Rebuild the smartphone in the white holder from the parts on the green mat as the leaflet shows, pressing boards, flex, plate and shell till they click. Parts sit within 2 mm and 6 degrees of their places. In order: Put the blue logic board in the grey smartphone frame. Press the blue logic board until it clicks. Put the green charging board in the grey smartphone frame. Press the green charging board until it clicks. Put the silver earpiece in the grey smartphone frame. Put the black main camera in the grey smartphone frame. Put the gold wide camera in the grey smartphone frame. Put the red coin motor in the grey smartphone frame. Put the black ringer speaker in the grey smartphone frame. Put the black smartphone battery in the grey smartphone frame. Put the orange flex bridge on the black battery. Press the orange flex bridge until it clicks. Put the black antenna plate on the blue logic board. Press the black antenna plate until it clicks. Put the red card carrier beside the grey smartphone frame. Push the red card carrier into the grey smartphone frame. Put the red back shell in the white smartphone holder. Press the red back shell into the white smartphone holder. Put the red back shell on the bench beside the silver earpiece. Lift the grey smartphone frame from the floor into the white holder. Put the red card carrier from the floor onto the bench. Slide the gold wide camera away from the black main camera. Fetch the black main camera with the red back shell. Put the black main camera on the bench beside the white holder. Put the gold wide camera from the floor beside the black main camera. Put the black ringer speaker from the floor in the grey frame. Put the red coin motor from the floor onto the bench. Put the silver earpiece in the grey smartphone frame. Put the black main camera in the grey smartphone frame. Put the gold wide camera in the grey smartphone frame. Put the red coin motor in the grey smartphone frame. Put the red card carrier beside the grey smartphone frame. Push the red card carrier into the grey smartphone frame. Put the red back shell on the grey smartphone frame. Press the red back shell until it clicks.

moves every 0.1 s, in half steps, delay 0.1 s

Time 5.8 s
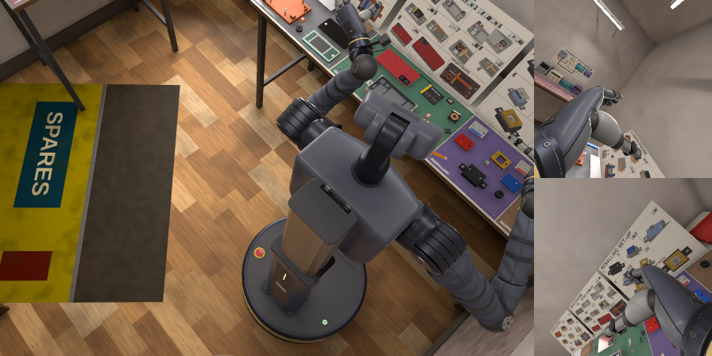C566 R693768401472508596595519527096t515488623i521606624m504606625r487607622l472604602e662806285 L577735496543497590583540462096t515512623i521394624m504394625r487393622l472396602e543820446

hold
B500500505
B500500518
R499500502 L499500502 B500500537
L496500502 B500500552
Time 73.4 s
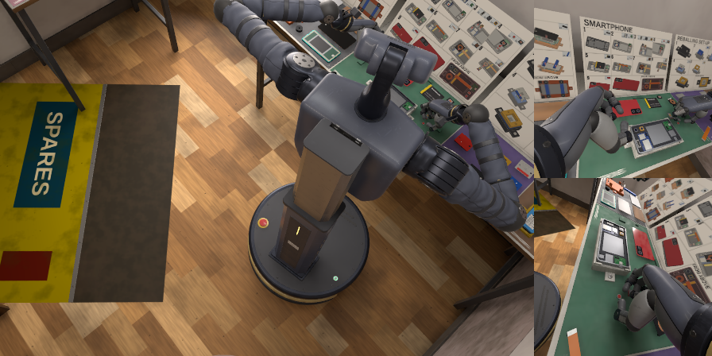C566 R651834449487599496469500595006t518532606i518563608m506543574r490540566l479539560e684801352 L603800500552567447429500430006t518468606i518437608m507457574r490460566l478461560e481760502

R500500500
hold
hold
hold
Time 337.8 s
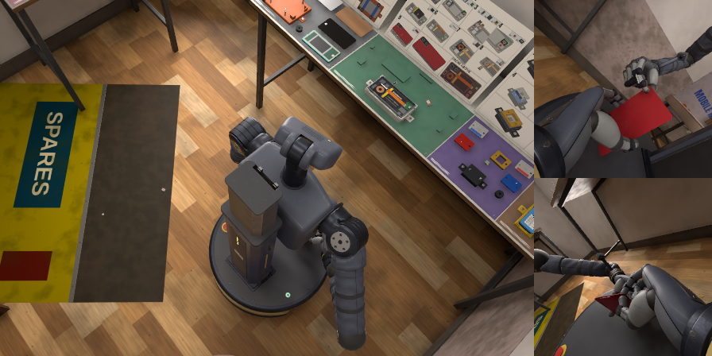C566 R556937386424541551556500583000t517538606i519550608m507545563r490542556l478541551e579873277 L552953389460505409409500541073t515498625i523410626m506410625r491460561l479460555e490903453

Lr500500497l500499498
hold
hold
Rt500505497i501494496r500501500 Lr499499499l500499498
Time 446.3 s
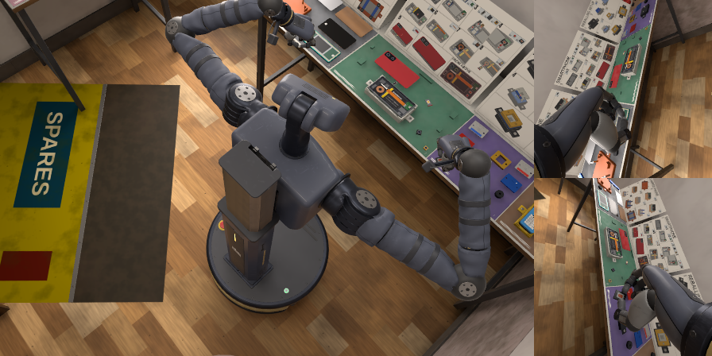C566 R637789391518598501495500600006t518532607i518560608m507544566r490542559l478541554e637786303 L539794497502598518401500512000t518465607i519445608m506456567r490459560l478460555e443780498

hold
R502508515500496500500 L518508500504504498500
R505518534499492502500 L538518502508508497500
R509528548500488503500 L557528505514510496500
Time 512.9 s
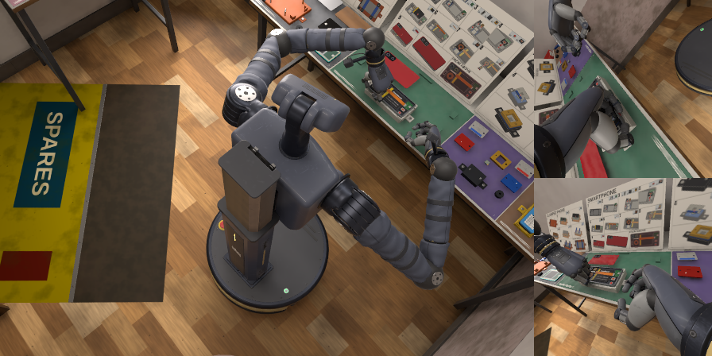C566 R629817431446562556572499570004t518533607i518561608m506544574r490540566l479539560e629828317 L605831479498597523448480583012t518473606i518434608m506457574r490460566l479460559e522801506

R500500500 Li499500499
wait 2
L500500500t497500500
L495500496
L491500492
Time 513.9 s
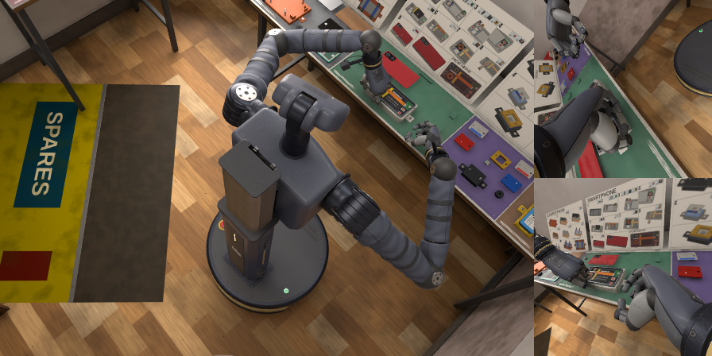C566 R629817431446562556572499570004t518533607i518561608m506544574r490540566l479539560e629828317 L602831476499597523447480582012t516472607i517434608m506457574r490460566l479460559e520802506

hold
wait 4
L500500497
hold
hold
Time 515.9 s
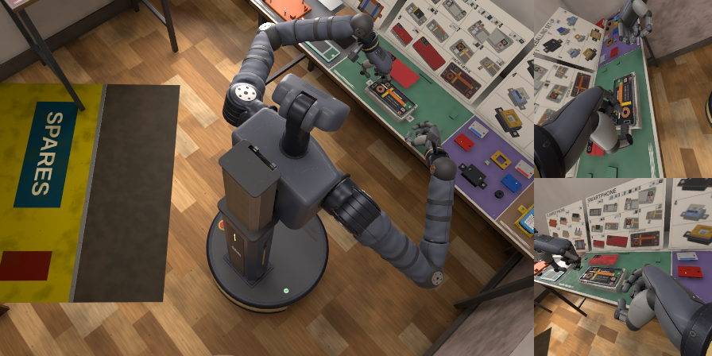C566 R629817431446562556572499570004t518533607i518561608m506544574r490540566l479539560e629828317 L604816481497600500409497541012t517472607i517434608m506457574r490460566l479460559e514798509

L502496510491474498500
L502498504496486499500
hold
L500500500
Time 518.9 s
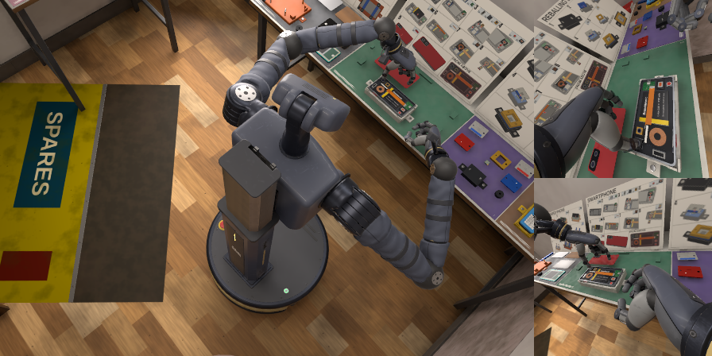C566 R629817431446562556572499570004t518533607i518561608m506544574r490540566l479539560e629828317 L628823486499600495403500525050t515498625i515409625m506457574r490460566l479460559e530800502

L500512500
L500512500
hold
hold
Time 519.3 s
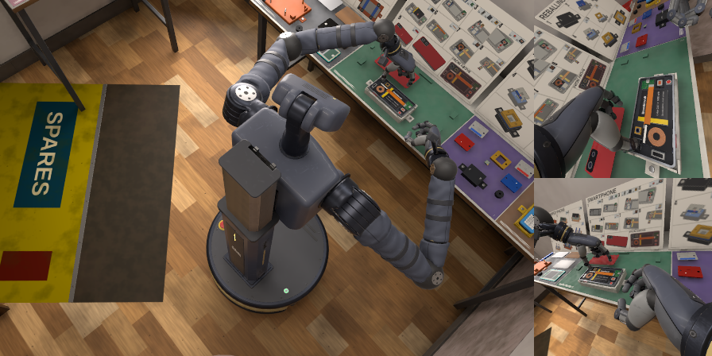C566 R629817431446562556572499570004t518533607i518561608m506544574r490540566l479539560e629828317 L628826486499600495403500525050t515498625i515409625m506457574r490460566l479460559e530801502

R500500500
L499504502t500499500
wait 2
L499504502
hold
L501504498
L502504494
hold
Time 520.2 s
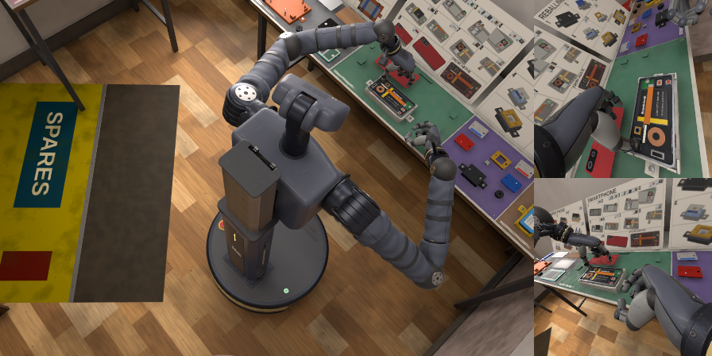C566 R629817431446562556572499570004t518533607i518561608m506544574r490540566l479539560e629828317 L628826486498600495403500525050t515498624i515409625m506457574r490460566l479460559e530801502

hold
hold
L502492501
L503482505t502498500
L511474515t501499500
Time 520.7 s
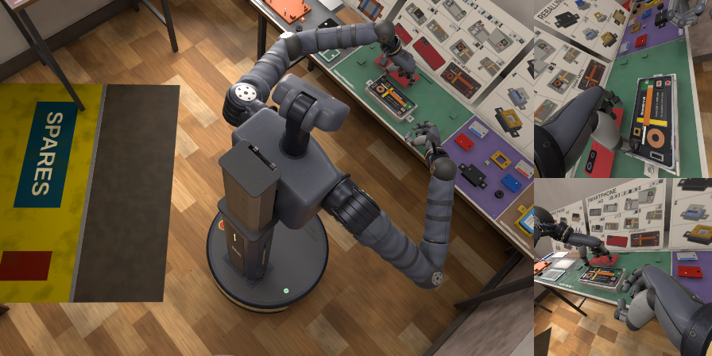C566 R629817431446562556572499570004t518533607i518561608m506544574r490540566l479539560e629828317 L628825486498600495403500525050t514498624i515409625m506457574r490460566l479460559e531801502

L515476519
L512484513t500501500
hold
hold
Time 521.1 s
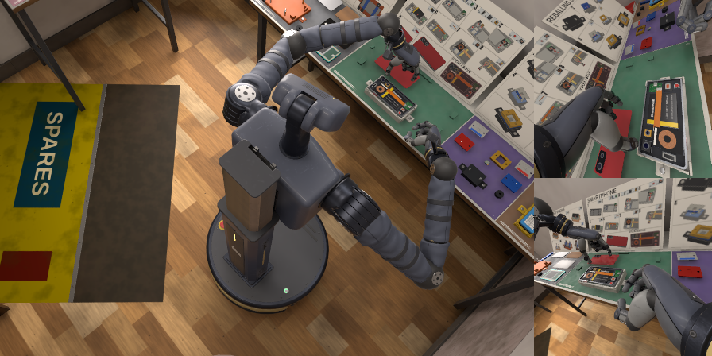C566 R629817431446562556572499570004t518533607i518561608m506544574r490540566l479539560e629828317 L631821489499600495403500525049t515497624i515409625m506457574r490460566l479460559e533798501

hold
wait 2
L499502502
hold
hold
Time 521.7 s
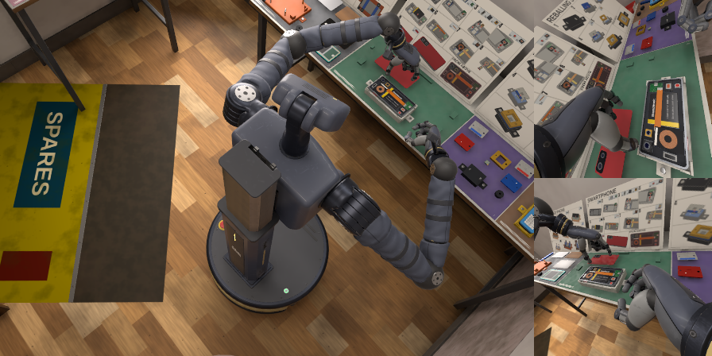C566 R629817431446562556572499570004t518533607i518561608m506544574r490540566l479539560e629828317 L630821489499600495403500525049t516497624i515409625m506457574r490460566l479460559e533798501

hold
L489510491
L480522483e481510510
L484524488
L493518496
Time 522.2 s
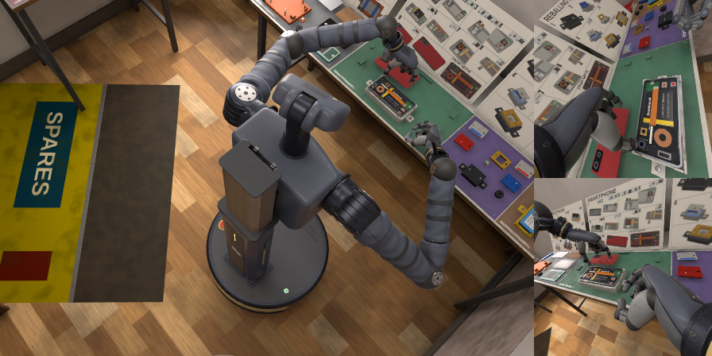C566 R629817431446562556572499570004t518533607i518561608m506544574r490540566l479539560e629828317 L628823487499600495403500525049t516497624i515409625m506457574r490460566l479460559e531799502

L498512499499500502500
hold
hold
hold
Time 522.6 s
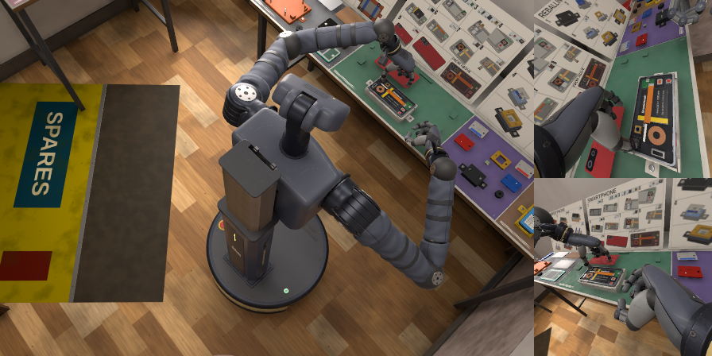C566 R629817431446562556572499570004t518533607i518561608m506544574r490540566l479539560e629828317 L627826487498600494403500525050t515497624i515409625m506457574r490460566l479460559e530800502

hold
L501502498t499500500
L501502496
L502502494
L504502493
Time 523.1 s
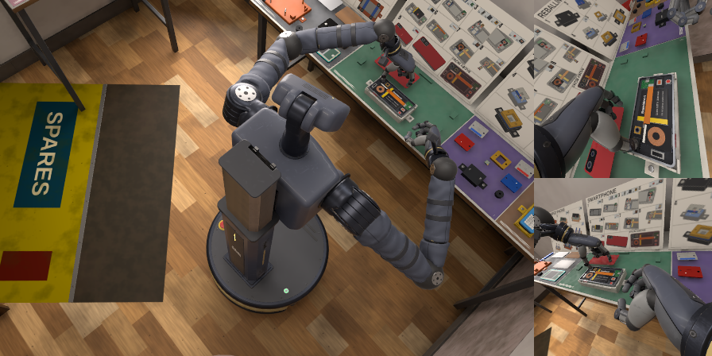C566 R629817431446562556572499570004t518533607i518561608m506544574r490540566l479539560e629828317 L628826486498600494403499525050t514498624i515409625m506457574r490460566l479460559e530800502

L502502494t501499500
L501500496
Lt502498500
hold
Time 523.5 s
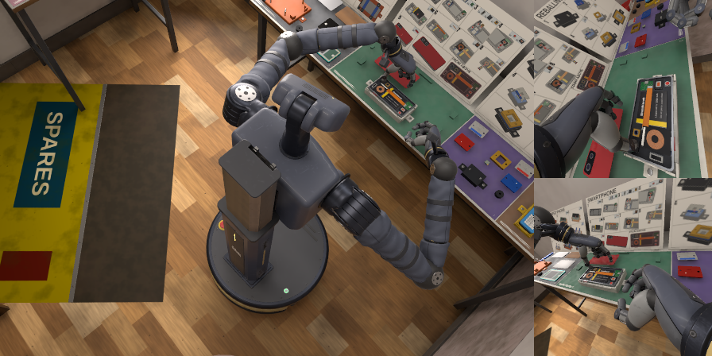C566 R629817431446562556572499570004t518533607i518561608m506544574r490540566l479539560e629828317 L628826485498600494403499525050t514498624i515409625m506457574r490460566l479460559e531800502

hold
L500494500
L502486501
L505478507
L508478515
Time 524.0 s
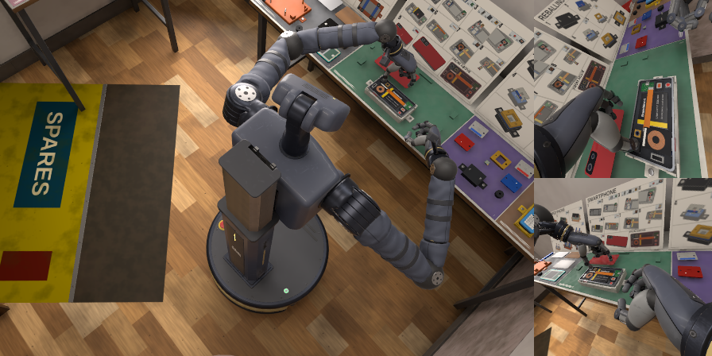C566 R629817431446562556572499570004t518533607i518561608m506544574r490540566l479539560e629828317 L628824485498600494403499525049t515497624i515409625m506457574r490460566l479460559e531800502

L511480521
L513486522
L508492515
L502496504
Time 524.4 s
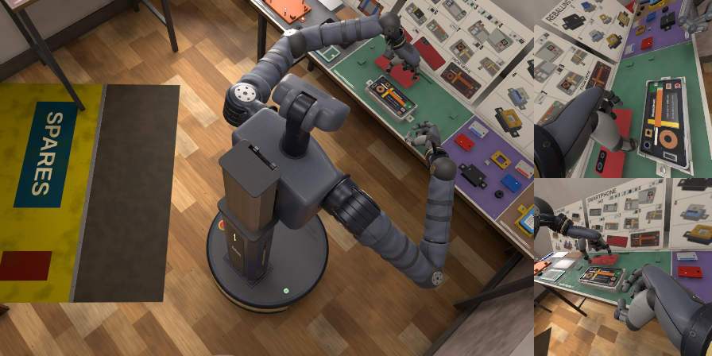C566 R629817431446562556572499570004t518533607i518561608m506544574r490540566l479539560e629828317 L631821489498600494403500525049t515497624i515409625m506457574r490460566l479460559e533797501

hold
L500500500
Lt500501500
Lt500502500i500498500
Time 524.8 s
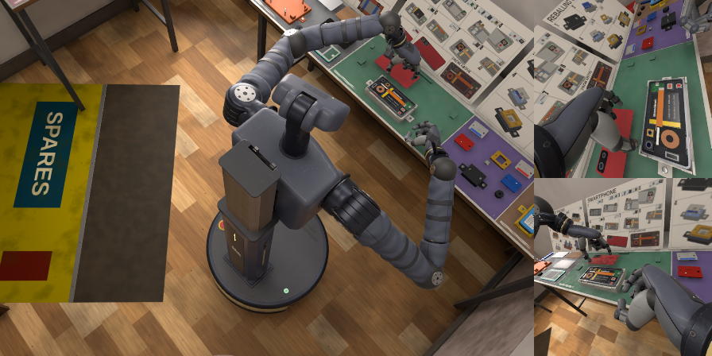C566 R629817431446562556572499570004t518533607i518561608m506544574r490540566l479539560e629828317 L631820490498600494403500525049t515497624i515409625m506457574r490460566l479460559e534797501

Lt500506500i500493500
Lt499511500i500488499
Lt500512499i501489498
Lt500509499
Li500497499
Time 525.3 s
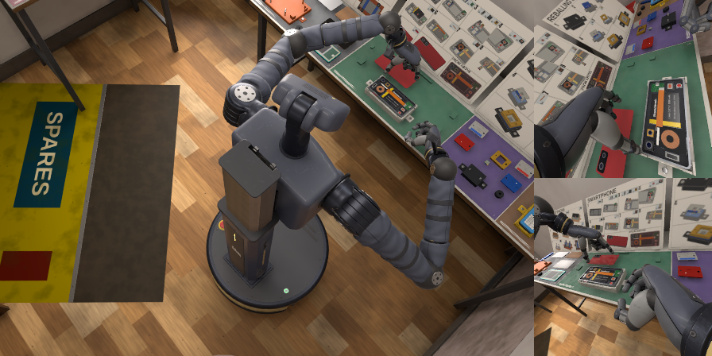C566 R629817431446562556572499570004t518533607i518561608m506544574r490540566l479539560e629828317 L631820490498600494403500525066t515508624i515397624m506457574r490460566l479460559e534797501

hold
hold
hold
L502496510500484500500t500492502i500508502
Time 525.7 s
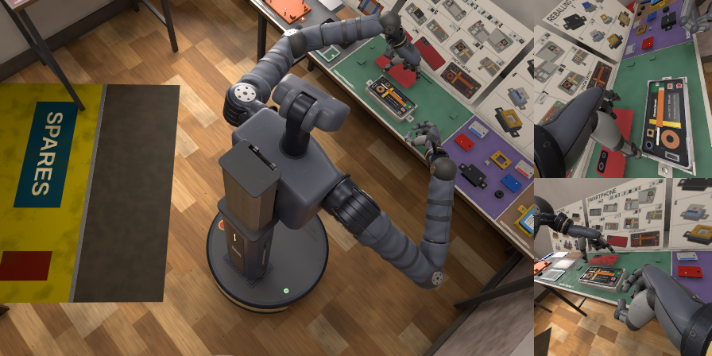C566 R629817431446562556572499570004t518533607i518561608m506544574r490540566l479539560e629828317 L631820490498600494403500525072t515512623i515394623m506457574r490460566l479460559e534797501

L503494521500466500500t500489503i500512503r500500499
L505500531501452498500t500493501i500507501r499500500
L505512537501444498500t500494501i500506501r500500499
L507520541500438500500t500500499i500499499r500500501
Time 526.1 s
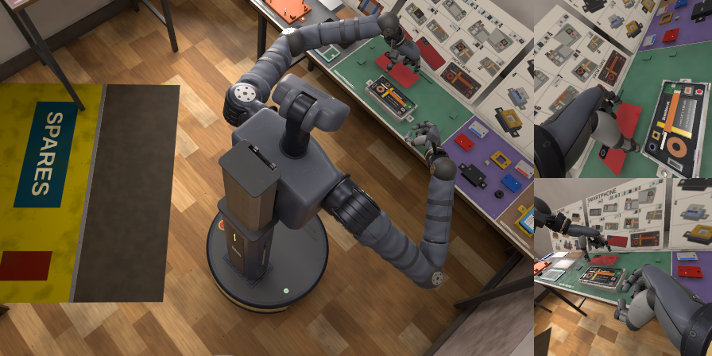C566 R629817431446562556572499570004t518533607i518561608m506544574r490540566l479539560e629828317 L632820495500600494400500498057t515503625i515405626m506457574r490460566l479460559e532796502

L507522541500436500500i500498500
L507522538501438498500
L505524537501440498500e510500495
L505524528501450498500
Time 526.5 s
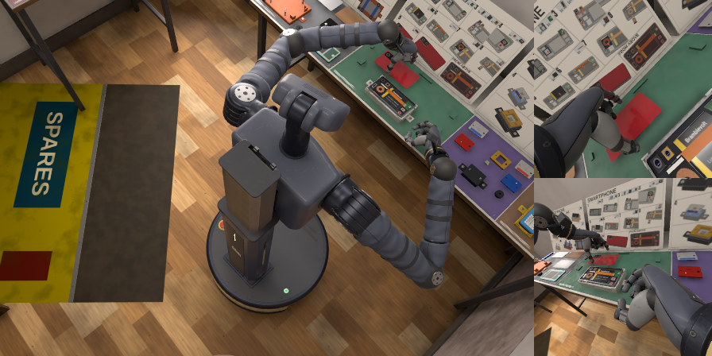C566 R629817431446562556572499570004t518533607i518561608m506544574r490540566l479539560e629828317 L633825503503600495411500454059t515503624i515403626m506457574r490460567l479460559e532797502

L504520517501462498500
L502514507502478501500
Lr500500499
L499500502500500500500
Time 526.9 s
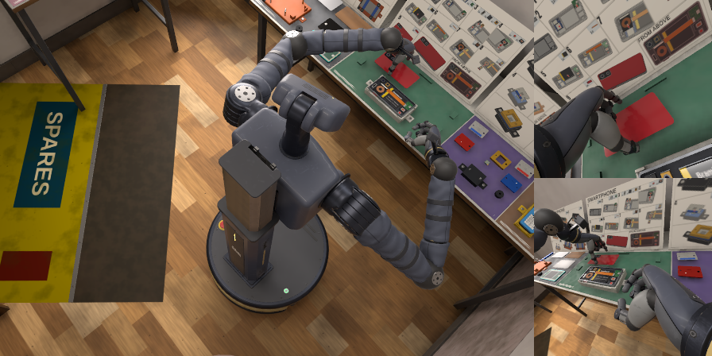C566 R629817431446562556572499570004t518533607i518561608m506544574r490540566l479539560e629828317 L634829507504600496425501434059t515503624i515403626m506457574r490460567l479460559e534798501

hold
L500502500
L500512500
L500524500
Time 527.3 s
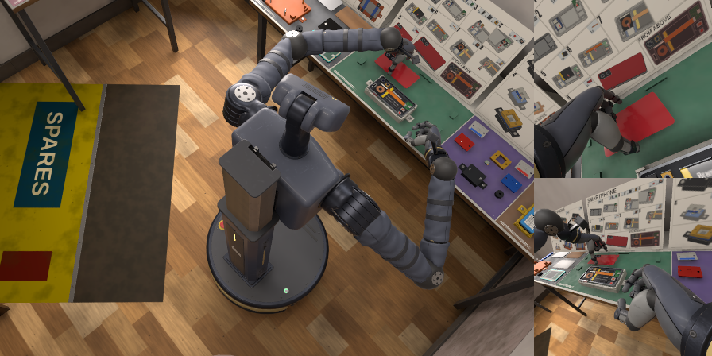C566 R629817431446562556572499570004t518533607i518561608m506544574r490540566l479539560e629828317 L634829507504600496425501434059t515503624i515403626m506457574r490460566l479460559e534798501

L497526500
L497522500
L500512500
hold
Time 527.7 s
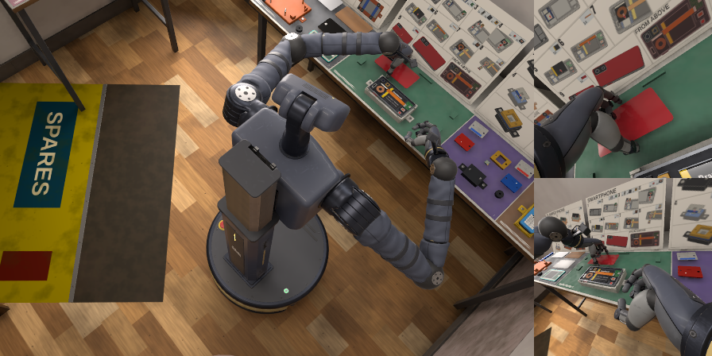C566 R629817431446562556572499570004t518533607i518561608m506544574r490540566l479539560e629828317 L634834507504600496424501434059t515504624i515403626m506457574r490460566l479460559e533801500

hold
Lt500494501i500503500
Lt500493501i500504500
Li500504500
L500502500t500494500i500504500
Li500504500
Lt500495500i500504500
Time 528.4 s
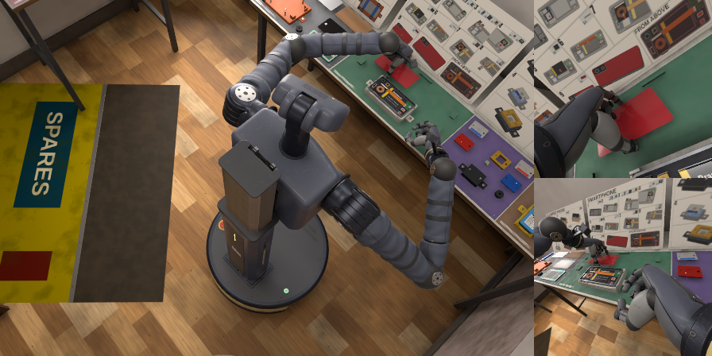C566 R629817431446562556572499570004t518533607i518561608m506544574r490540566l479539560e629828317 L634834507504600496424500434054t515501624i515407626m506457574r490460566l479460559e534801500

hold
Lt500491501i500508501m500500498r500499498l500500498
Lt500489501i500508501m500500497r500500497
Lt501489501i501509501m500500497r500500497l501500497
Lm500500497r500500497
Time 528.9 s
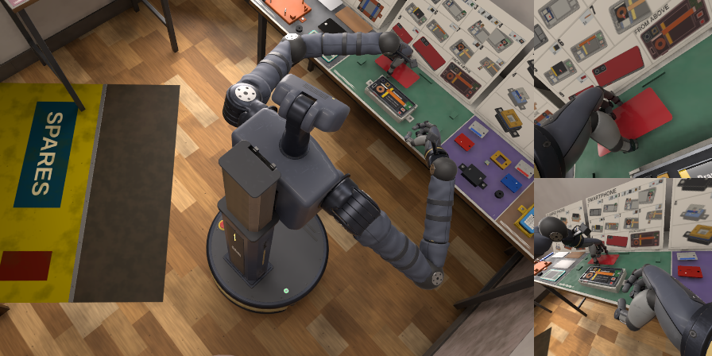C566 R629817431446562556572499570004t518533607i518561608m506544574r490540566l479539560e629828317 L634834507504600496424501434051t515499624i515409626m506456571r490460564l479460557e534801500

Lm500500497r500500497l501499498
Li500509500m500500497r500500497l500500498
hold
Lm500500497r500500497l500500498
hold
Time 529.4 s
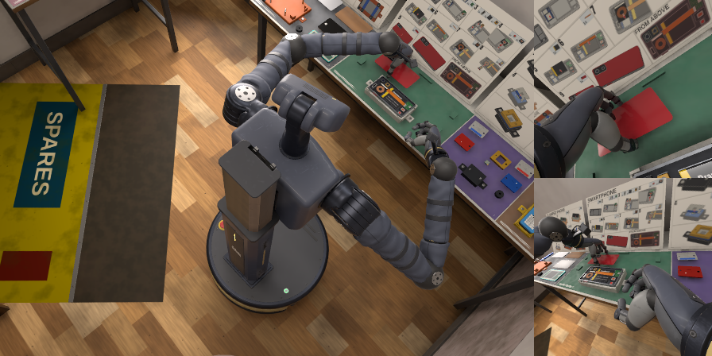C566 R629817431446562556572499570004t518533607i518561608m506544574r490540566l479539560e629828317 L634834507504600496424501434050t515499624i515410626m506456568r490460560l479460554e534801500

Lm500500497r500499498l500499498
hold
hold
L500492500m500499498r499499499l500499499
L500480500
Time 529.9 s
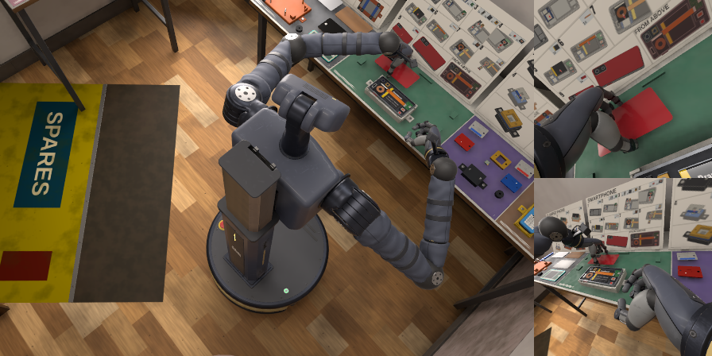C566 R629817431446562556572499570004t518533607i518561608m506544574r490540566l479539560e629828317 L634834507504600496424501435050t515499624i515410626m506456564r491459558l479459552e534801500

L498460496
L495448485t500490500r500499499
L486454456
L477468426500502500500e496490505
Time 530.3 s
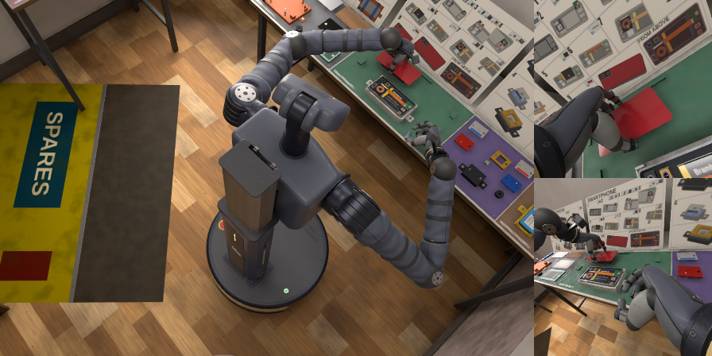C566 R629817431446562556572499570004t518533607i518561608m506544574r490540566l479539560e629828317 L633827505504600496424501434051t515498624i515410625m506455562r490458557l478458551e534798501

L472480414e497494503
L470488410e500500500
L472494408500502500500
L472500414
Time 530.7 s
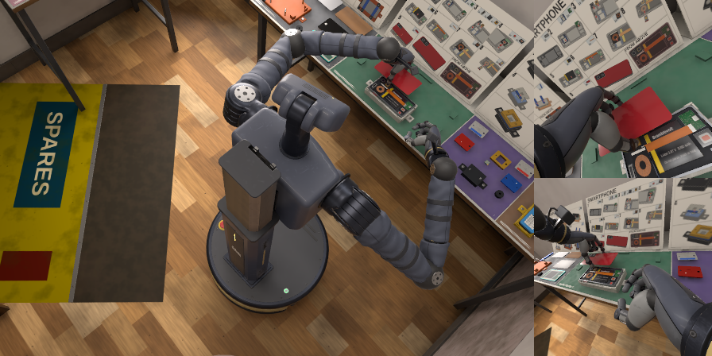C566 R629817431446562556572499570004t518533607i518561608m506544574r490540566l479539560e629828317 L628822488505600496424501435050t515498624i515410625m506455562r490458556l478458551e533797501

L479510433
L487516457
L494512479
hold
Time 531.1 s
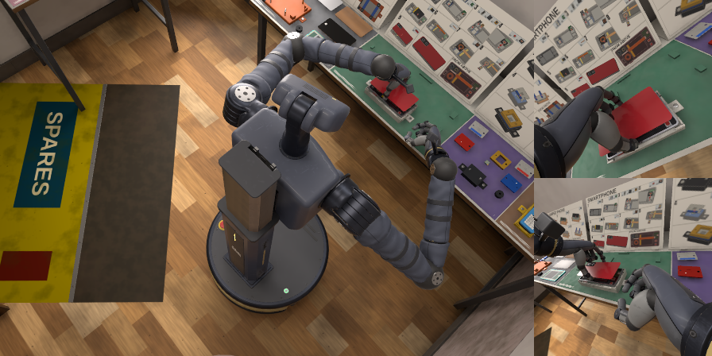C566 R629817431446562556572499570004t518533607i518561608m506544574r490540566l479539560e629828317 L623823474505600497424502436050t515498624i515410625m506455562r490458556l478458551e535799500

L498502499499502502500
L500500500
hold
L500500500
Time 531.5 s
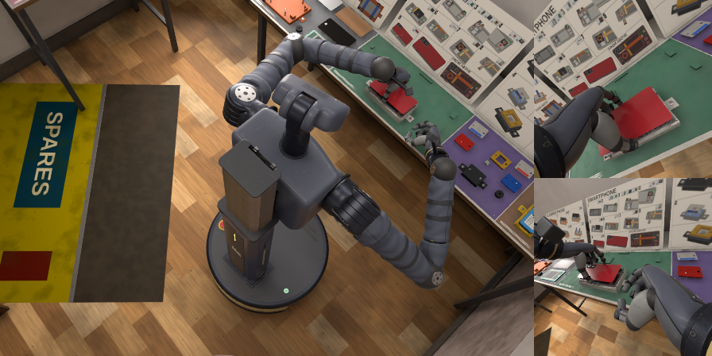C566 R629817431446562556572499570004t518533607i518561608m506544574r490540566l479539560e629828317 L623824473504600496423501436050t515498624i515410625m506455562r490458556l478458551e535800500

L500504500
L500510500502498501500
L500512500
L500512497
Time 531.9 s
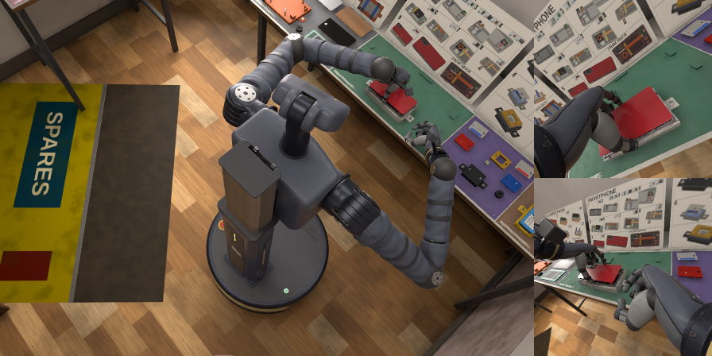C566 R629817431446562556572499570004t518533607i518561608m506544574r490540566l479539560e629828317 L623825473504600496423501436050t515498624i515410625m506455562r490458556l478458551e535800499

hold
hold
hold
hold
